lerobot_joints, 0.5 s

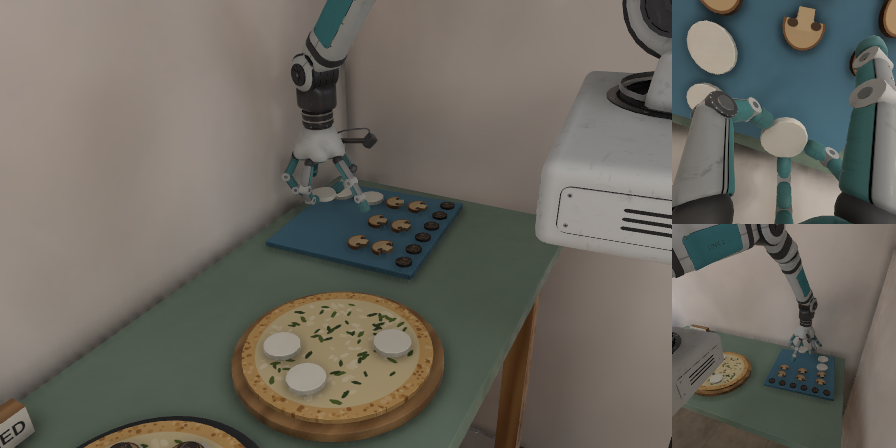R joints 24 65 75 0 40 -80, 635 -251 61, 0 0 -100, 56 83 0, 49, tips 0 -33 134, 106 -34 135, 19 26 133, -19 26 133, -104 -34 137. Torso joints 859. Base. Camera 107 694 574, 41 -78 -47, -89 -44 -5
{"j1.pos": 23.7, "j2.pos": 65.0, "j3.pos": 75.2, "j4.pos": 0.4, "j5.pos": 39.5, "j6.pos": -80.1, "grip.pos": 31, "thumb_x.pos": 0.0, "thumb_y.pos": -33.0, "thumb_z.pos": 134.0, "index_x.pos": 105.8, "index_y.pos": -34.1, "index_z.pos": 135.2, "middle_x.pos": 19.1, "middle_y.pos": 26.1, "middle_z.pos": 133.0, "ring_x.pos": -18.6, "ring_y.pos": 25.7, "ring_z.pos": 132.6, "little_x.pos": -104.2, "little_y.pos": -33.8, "little_z.pos": 136.7, "t1.pos": 859.1, "forward.pos": 0.0, "left.pos": 0.0, "turn_left.pos": 0.0}

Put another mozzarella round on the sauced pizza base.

{"j1.pos": 16.5, "j2.pos": 54.5, "j3.pos": 96.2, "j4.pos": -0.1, "j5.pos": 29.2, "j6.pos": -81.4, "grip.pos": 21, "thumb_x.pos": 0.0, "thumb_y.pos": -31.3, "thumb_z.pos": 134.0, "index_x.pos": 105.8, "index_y.pos": -34.0, "index_z.pos": 135.3, "middle_x.pos": 18.3, "middle_y.pos": 25.2, "middle_z.pos": 132.1, "ring_x.pos": -17.1, "ring_y.pos": 24.0, "ring_z.pos": 131.7, "little_x.pos": -108.5, "little_y.pos": -35.2, "little_z.pos": 132.7, "t1.pos": 859.1, "forward.pos": 0.0, "left.pos": 0.0, "turn_left.pos": 0.0}
